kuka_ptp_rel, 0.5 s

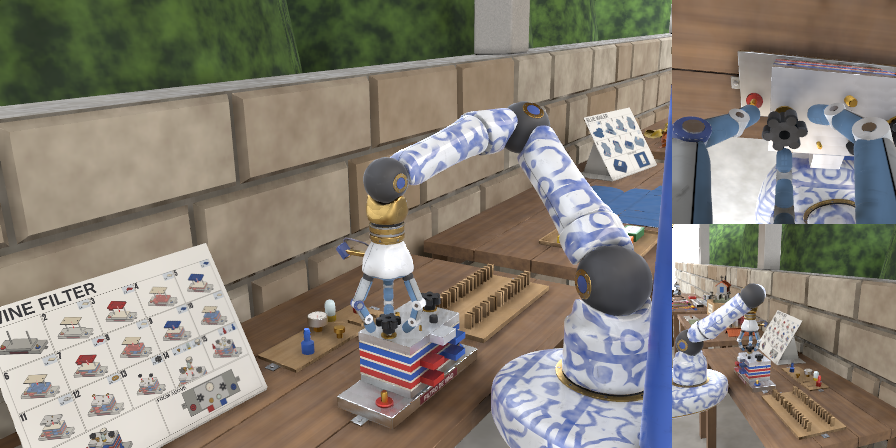R joints 41 52 98 120 -53 77 -168, 381 164 154, 1 0 -100, -41 -91 -1, 53, tips 0 -35 146, 30 17 146, -30 18 146. Torso joints 480. Base. Camera -229 998 630, 63 -73 -28, -77 -64 -5

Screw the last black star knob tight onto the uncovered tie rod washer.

PTP_REL {A1 -0.19, A2 0.17, A3 -0.14, A4 -0.34, A5 0.23, A6 0.38, A7 -0.38}
GRIP(42.4)
SET_thumb({thumb_x 0.0, thumb_y 6.8, thumb_z 0.0})
SET_index({index_x -7.5, index_y -4.0, index_z 0.1})
SET_middle({middle_x 7.1, middle_y -3.9, middle_z -0.1})
